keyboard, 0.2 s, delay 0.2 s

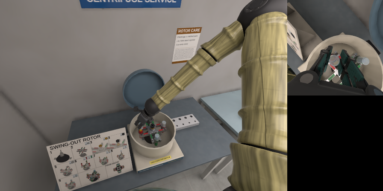R -24 618 487, -31 92 25, 64 1 77, 27. Base. Camera 855, 0 62 79, 100 0 0

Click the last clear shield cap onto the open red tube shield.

> d1 f3 s1 i1 j1 x12
